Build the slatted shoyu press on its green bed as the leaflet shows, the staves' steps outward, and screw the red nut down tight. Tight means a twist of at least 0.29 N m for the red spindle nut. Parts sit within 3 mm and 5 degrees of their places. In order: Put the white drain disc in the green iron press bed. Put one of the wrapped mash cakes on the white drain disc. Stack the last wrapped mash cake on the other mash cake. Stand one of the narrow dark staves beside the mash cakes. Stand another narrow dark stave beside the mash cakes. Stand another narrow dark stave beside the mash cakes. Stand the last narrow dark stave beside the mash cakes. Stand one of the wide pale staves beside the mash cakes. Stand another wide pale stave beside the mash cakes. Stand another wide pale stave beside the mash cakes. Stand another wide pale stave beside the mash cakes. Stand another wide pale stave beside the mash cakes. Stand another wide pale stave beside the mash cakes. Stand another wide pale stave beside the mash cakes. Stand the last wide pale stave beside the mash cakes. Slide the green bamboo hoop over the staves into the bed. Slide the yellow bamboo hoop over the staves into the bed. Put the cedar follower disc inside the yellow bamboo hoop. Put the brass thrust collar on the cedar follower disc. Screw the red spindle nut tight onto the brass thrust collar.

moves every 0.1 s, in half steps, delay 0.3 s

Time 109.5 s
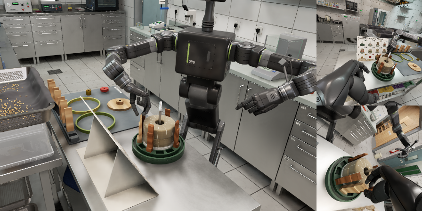C527 R486639507509594466599495513013t514533625i523560625m505560626r489543556l478541551e449600593 L591613483460570559583500556043t515493624i515414625m506456574r490460566l478461559e675590530

R369510534508550499500r501498503
R369510532508552499500r501498503l500500504
R371512532508550497500m500500499r500499503l500500502e484496543
R371510532506550497500e485490538
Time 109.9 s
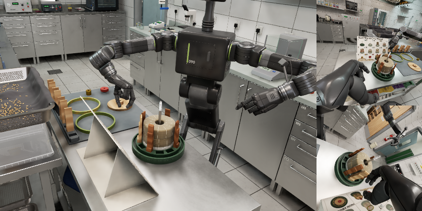C527 R464632512500595469598495484022t515528624i524565625m506566626r490541561l479539556e443595602 L591613483460570559583500556043t515493624i515414625m506456574r490460566l478461559e675590530

R373508532506550497500r500501501
R373510532506550497500r500501501
R371508532505550495500r500501501
R371512532505550495500
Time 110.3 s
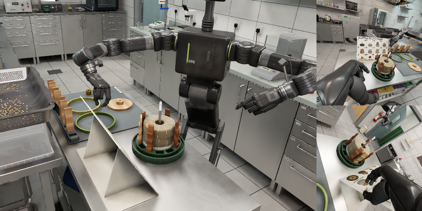C527 R437635518492597476586494450022t515528624i524565625m506566625r490539565l478539559e439594612 L591613483460570559583500556043t515493624i515414625m506456574r490460566l478461559e675589530

R379516529505546495500r500500501
R408532521504536497500
R443546514502522500500
R477550507502510500500
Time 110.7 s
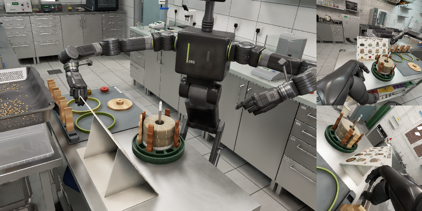C527 R411638524489598483564494423022t515528624i524565625m506566625r490540566l478539559e438594614 L591613483460571559583500556043t515493624i515414625m506456574r490460566l478461559e675590530

R492540503e507510491
R500522500
hold
R502498502
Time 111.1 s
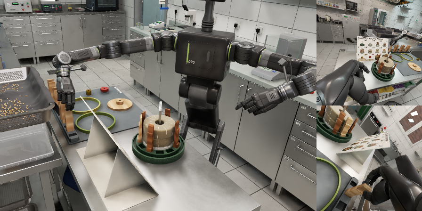C527 R400646526489598487552495415022t515528624i524565625m506566625r490540566l478539559e440597610 L590613483460571559583500556043t515493624i515414625m506456574r490460566l478461559e675590530

hold
hold
Rt500505500i500495500m500496500
hold
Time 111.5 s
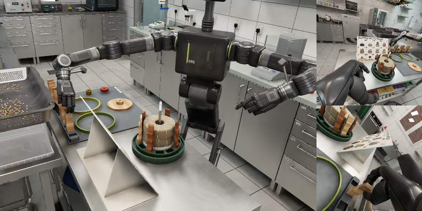C527 R400648526488598487552495415022t515528624i524565625m506566625r490540566l478539559e440597609 L591613483460570559583500556043t515493624i515414625m506456574r490460566l478461559e675589530

Rt500505500i500495500m500496500
Rt500505500i500495500m500496500
Rt500505500i500495500m500496500
Rt500505500i500495500m500496500
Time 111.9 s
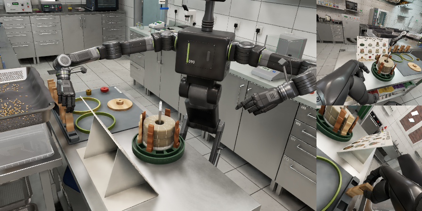C527 R400648526488598487552495415014t515532625i524561625m506562625r490540566l478539559e440597609 L591613483460570559583500556043t515493624i515414625m506456574r490460566l478461559e675590530

Rt500501500i500499500m500496500
Rt500500499m500498500
R500490502t501510497i499495498m500497499r500500499
R500476502t502519494i498491497m500495497r500500497l501500497
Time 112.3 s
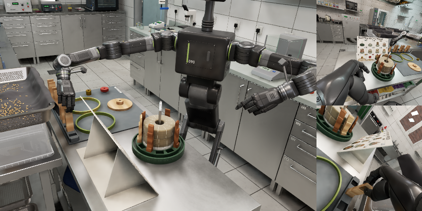C527 R400648526488598487552495415007t515536625i524557626m506558625r490540566l478539559e440597609 L591613483460570559583500556043t515493624i515414625m506456574r490460566l478461559e675590530

R513454504498502500500t502524491i497488495m500492495
R535436507498504498500t502522491m499491495r500500497
R562438510497508496500i497487495m499490495r500500497l501500498
R588462512495512493500r500500497l501500498
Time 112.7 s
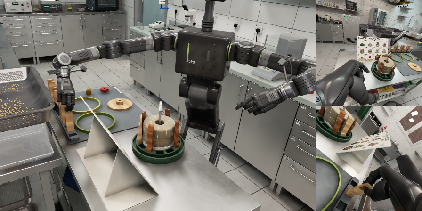C527 R400646526488598487552495415004t515538624i524556626m506557625r490540564l479539558e440596609 L590613483460570559583500556043t515493624i515414625m506456574r490460566l478461559e675590530

R609484515495514491500r500500497l500500498
R622492518494514489500r500500497l500500498e491490580
R627490517492514489500
R629490516492516489500r500501498l500501498
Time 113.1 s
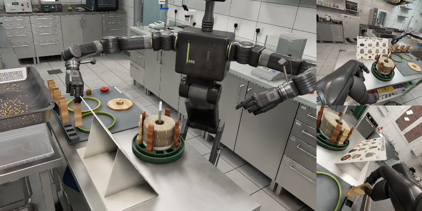C527 R414636528490598485546491412004t514538624i523556626m506557625r490540561l479539555e436594623 L591613483460570559583500556043t515493624i515414625m506456574r490460566l478461559e675589530

R629488516492516489500
R632490518492516489500
R630492518492516489500r499501499l500501499
R630490518492518489500
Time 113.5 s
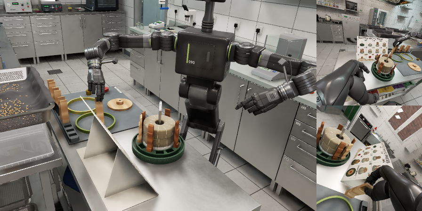C527 R439635531495598482535485408004t514538624i523556626m506557625r491540558l479540552e434592638 L591613483460570559583500556043t515493624i515414625m506456574r490460566l478461559e675590530

R628492521492518489500
R629492525492518489500r500501499l500501499
R627494529490518489500
R624496533491518491500
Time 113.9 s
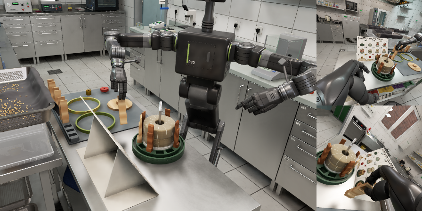C527 R465633535499597477523478405004t514538624i523556626m506557625r490541557l478541551e435591643 L591613483460570559583500556043t515493624i515414625m506456574r490460566l478461559e675590530

R615500529491518491500
R595510501491516493500
R565520475493510495500e511534416
R532530467
